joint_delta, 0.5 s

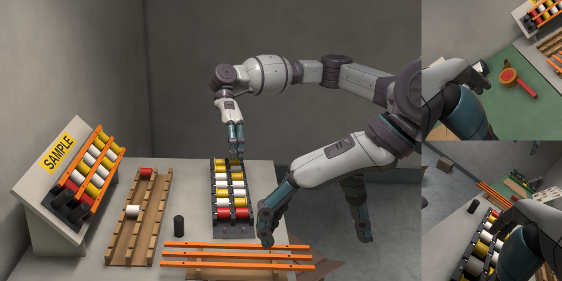R joints 114 73 -80 98 135 -78 -77, 632 -351 99, -3 21 -98, -12 97 22, 90, tips 21 5 153, 33 114 155, 9 116 154. L joints 91 83 -16 130 88 -99 42, 520 397 335, 0 0 -100, -100 0 0, 119, tips 22 14 152, 30 -130 154, 6 -130 154. Torso joints 350. Base. Camera 654 929 726, 4 -91 -42, -100 -4 0

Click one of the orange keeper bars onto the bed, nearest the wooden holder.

R530427468589422620654462t500519500i500479500m500479500 L496504501501501505500500 T501 B500500500
